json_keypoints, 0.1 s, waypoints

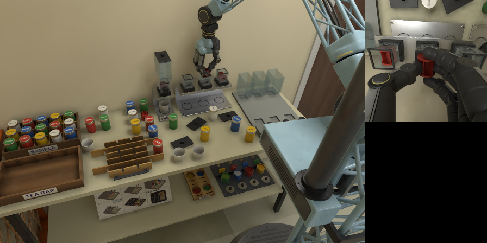R 785 241 223, 1 -1 -100, -12 99 -1, 16, tips 0 -17 175, 30 3 176, 0 22 179, -30 5 176. Base. Camera -402 600 962, 73 -15 -66, -19 -98 1
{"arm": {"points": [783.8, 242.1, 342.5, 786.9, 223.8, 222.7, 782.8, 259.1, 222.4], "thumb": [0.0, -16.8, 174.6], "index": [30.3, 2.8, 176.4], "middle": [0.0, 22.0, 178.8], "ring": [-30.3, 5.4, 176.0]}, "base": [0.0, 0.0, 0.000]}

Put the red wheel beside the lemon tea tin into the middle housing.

{"arm": {"points": [783.8, 242.3, 340.4, 786.1, 231.4, 220.5, 783.8, 251.9, 220.3], "thumb": [0.0, -12.8, 172.5], "index": [30.3, 2.7, 176.4], "middle": [0.0, 11.0, 174.9], "ring": [-30.3, 5.3, 176.0]}, "base": [0.6, 0.0, 0.000]}
